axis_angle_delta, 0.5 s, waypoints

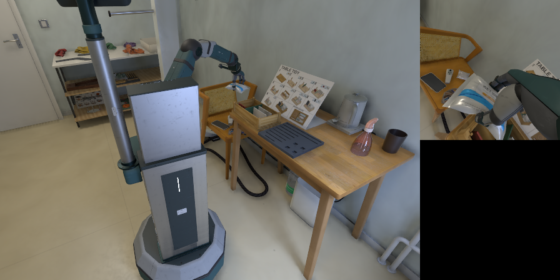R 418 -583 916, 6 3 -100, 42 -91 0, 53, tips 15 11 125, 24 79 125, 6 78 126. Base. Camera -870 136 1475, 77 -31 -56, -38 -92 -2

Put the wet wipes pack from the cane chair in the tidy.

position: -10.3 -4.5 -1.7; rotation: 0.02 -0.02 -1.00 9.5; gripper: 3.6; thumb: 0.1 0.6 0.0; index: 0.0 -0.3 0.0; middle: 0.0 -0.3 -0.1
base: 0.0 0.0 0.0
